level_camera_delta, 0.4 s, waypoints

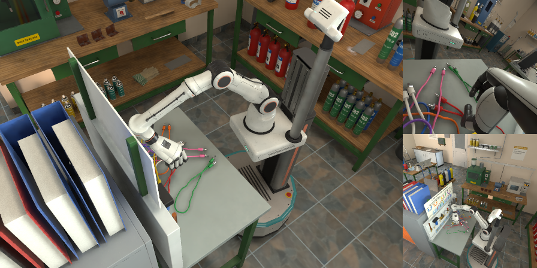R -118 1317 916, 2 100 3, 95 -1 -32, 11, tips 25 44 155, 25 90 157, 9 62 105, -14 57 94, -30 56 84. Base. Camera 1409, 1 77 64, 100 -1 0

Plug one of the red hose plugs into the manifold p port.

R509560511508492500499t500500500i500500500m500500500r500500500l500500500 B500500500
